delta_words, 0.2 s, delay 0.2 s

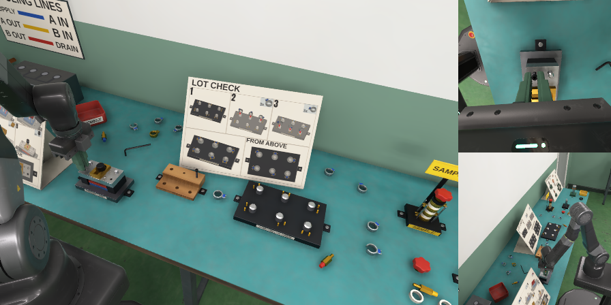R -399 628 602, 0 100 0, 30 0 96, 9. Base. Camera 716, 4 68 73, 100 -5 0

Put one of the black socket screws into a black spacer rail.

R down 8 close 9 B500500500
